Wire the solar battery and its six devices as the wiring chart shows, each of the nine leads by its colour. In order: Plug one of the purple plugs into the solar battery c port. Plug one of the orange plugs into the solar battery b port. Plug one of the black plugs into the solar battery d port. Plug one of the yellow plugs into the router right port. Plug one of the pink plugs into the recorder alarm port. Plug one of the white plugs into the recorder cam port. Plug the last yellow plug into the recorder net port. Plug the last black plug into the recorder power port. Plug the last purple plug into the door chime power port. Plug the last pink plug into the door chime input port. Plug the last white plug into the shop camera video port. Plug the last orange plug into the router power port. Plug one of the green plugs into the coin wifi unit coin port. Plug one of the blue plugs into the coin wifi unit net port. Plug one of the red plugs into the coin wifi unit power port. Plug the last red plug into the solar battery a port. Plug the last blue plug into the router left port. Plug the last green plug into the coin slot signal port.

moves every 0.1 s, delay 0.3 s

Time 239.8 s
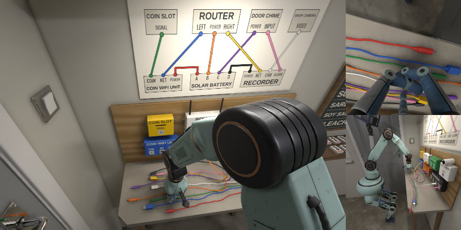C534 R499662333500600500401500513077t500529601i487493620m417548639e527533285 E492534

R495482501
R485485508
R475491513
R469496515
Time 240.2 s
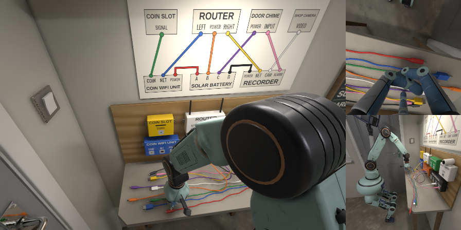C534 R500658327500600500401500513076t500529600i488493620m418547640e529529281 E492534

R469498514
R477503511
R487508507
R495506503
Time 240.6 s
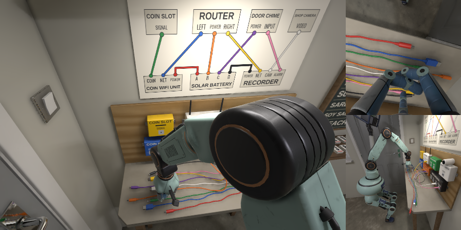C534 R489655332500600500401500513076t500529601i487493620m418547641e525531281 E492534

hold
hold
hold
R500502501
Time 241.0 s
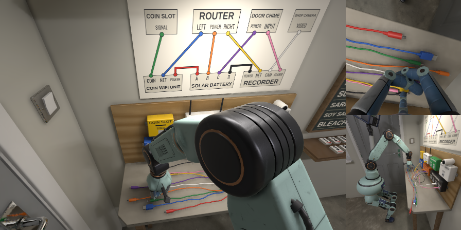C534 R484657334500600499401500513076t500529601i488493620m418547641e521535284 E492534

R499503501
R499503501
R499502501
hold
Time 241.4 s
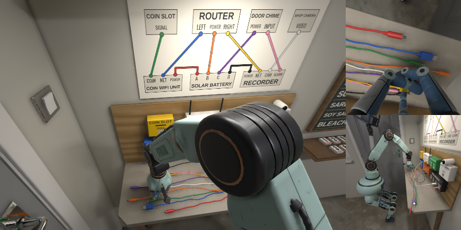C534 R483657335500600500401500513076t500529601i487493620m418547641e521535284 E492534

R500501500
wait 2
Rm501500501
R500501500m502499501
hold
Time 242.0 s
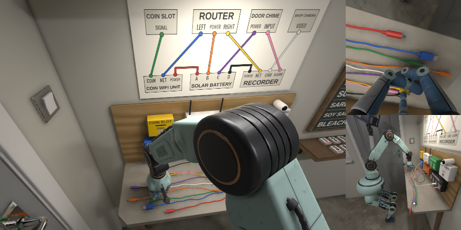C534 R483658335500600500401500513076t500529601i487493620m418547641e521535285 E492534

Rm503499501
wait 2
R501500497
R501500494m502499502
R501500493
R501501493m501498502
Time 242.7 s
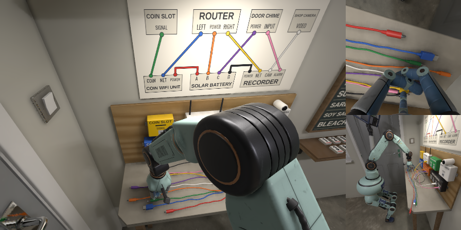C534 R483658335500600500401500513075t500529601i487493620m419547641e521535285 E492534

R501501493
R501502493m504497503
R501503494m506497504
R502503494m505498503
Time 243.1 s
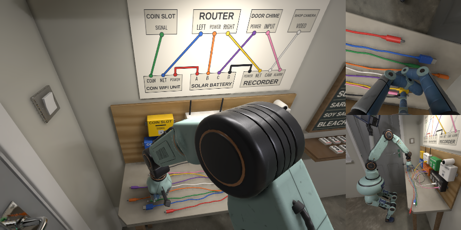C534 R484658332500600500401500513076t500529600i488493620m418547640e521534284 E492534

R502504494m504500501
R501504495m503501500
Rm504501501
R500503499m509499504
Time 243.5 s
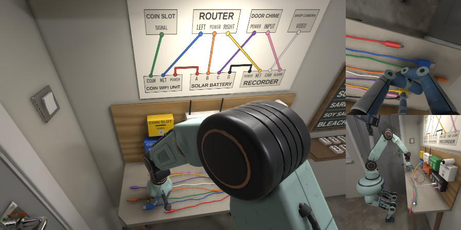C534 R484658330500600501401499513077t500529601i487492620m416548640e522533283 E492534

Rm513496507
Rm513496507
hold
hold
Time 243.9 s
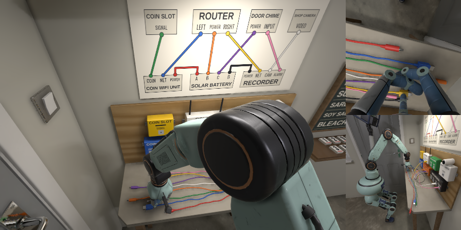C534 R484659329499600501401499513079t500529601i488493620m414550637e522533282 E492534

hold
hold
R500503498
R501503496
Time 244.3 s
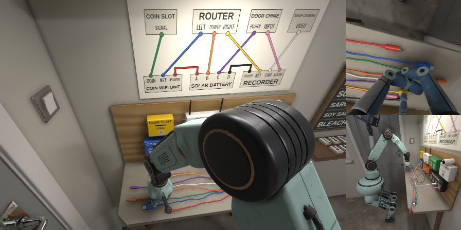C534 R484659329499600502401499514077t500529601i488493620m416549638e522532282 E492534

R501503495
R500504495
R500504496
R501503497
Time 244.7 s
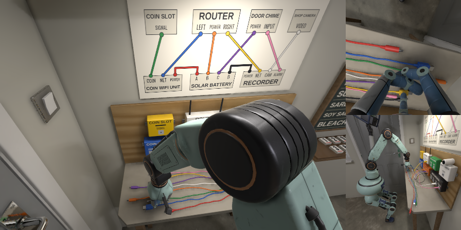C534 R485659328499600502401499514077t500529601i488493620m417549639e522532282 E492534

hold
hold
hold
R500502502
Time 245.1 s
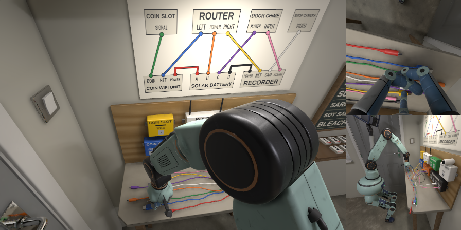C534 R485659326499600501401499513074t500529600i488493620m421548641e522532281 E492534

R499501504
R499501505
R499502506
R499503507
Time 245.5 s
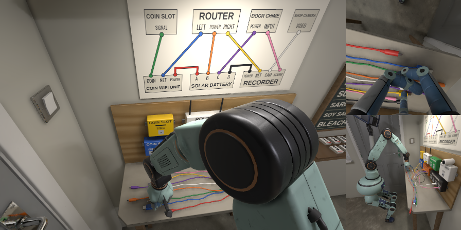C534 R485659326499600501401499513074t500529601i487492620m421548641e522532281 E492534

R499503507
hold
R500503502
hold
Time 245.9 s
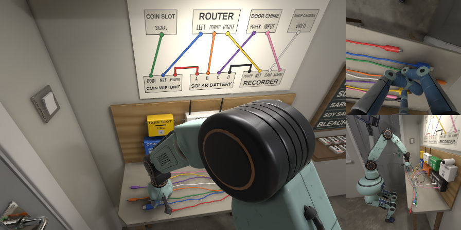C534 R484659329499600502401499513072t500529600i488493620m425547643e522533282 E492534

hold
R500499499
R500494498
R500486499
R500481500
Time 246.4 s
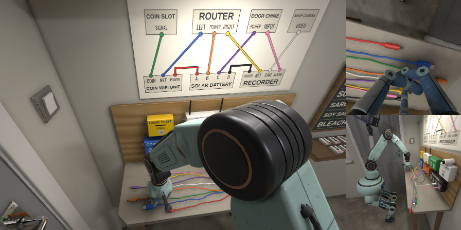C534 R484659330499600502401499513072t500529600i488493620m425547643e522533283 E492534

R500488500
R500496500
hold
hold
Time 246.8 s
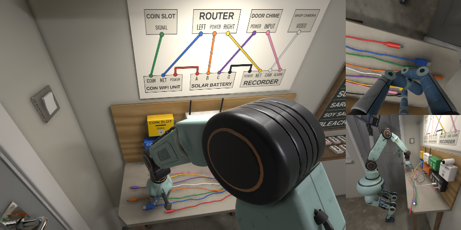C534 R484654329500600500401500513071t500529601i487493620m427546644e523531280 E492534

Ri503502507m509493504
Ri511506512m510491504
Ri511507512m516488506
Ri512507511m516489504
Ri513508510m517489503
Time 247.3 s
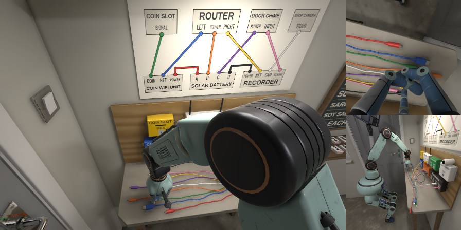C534 R484653329500600500401500513068t500529601i488493622m429544645e523530280 E492534

Ri514508509m517490502
Ri511507507m517490500
Ri508505506m517490499
Ri505503504m517490498
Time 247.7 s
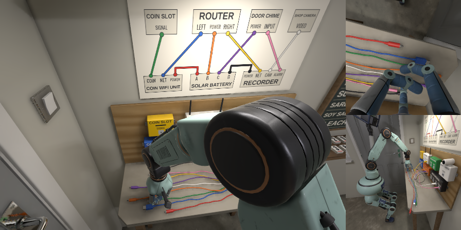C534 R484653329500600500401500513045t500528602i502501637m448531651e523530280 E492534

Ri504502503m516490496
Rm515491496
hold
R500499501
